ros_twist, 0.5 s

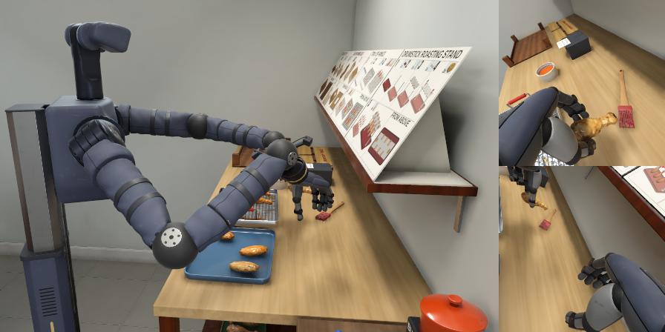R 585 -332 1068, 13 6 -99, 90 42 14, 54, tips 15 12 125, 21 81 126, 5 81 126, -13 81 121, -27 84 109. L 693 -30 1020, 27 -14 -95, -45 -89 0, 32, tips 16 -22 124, 23 -68 125, 6 -69 126, -10 -43 56, -22 -42 51. Base. Camera 125 -1215 1471, 30 91 -28, 95 -31 1

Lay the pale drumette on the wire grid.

right_twist: {linear: {x: 0.002, y: -0.006, z: -0.002}, angular: {x: 0.00, y: 0.00, z: 0.00}}
right_gripper: {position: 0.053}
right_thumb: {thumb_x: 0.000, thumb_y: 0.000, thumb_z: 0.000}
right_index: {index_x: 0.000, index_y: 0.000, index_z: 0.000}
right_middle: {middle_x: 0.000, middle_y: 0.000, middle_z: 0.000}
right_ring: {ring_x: 0.000, ring_y: 0.000, ring_z: 0.000}
right_little: {little_x: 0.000, little_y: 0.000, little_z: 0.000}
left_twist: {linear: {x: 0.004, y: -0.006, z: -0.001}, angular: {x: 0.00, y: 0.00, z: 0.00}}
left_gripper: {position: 0.017}
left_thumb: {thumb_x: 0.000, thumb_y: 0.000, thumb_z: 0.000}
left_index: {index_x: 0.000, index_y: 0.000, index_z: 0.000}
left_middle: {middle_x: 0.000, middle_y: 0.000, middle_z: 0.000}
left_ring: {ring_x: 0.000, ring_y: 0.000, ring_z: 0.000}
left_little: {little_x: 0.000, little_y: 0.000, little_z: 0.000}
cmd_vel: {linear: {x: -0.038, y: -0.002}, angular: {z: 0.108}}
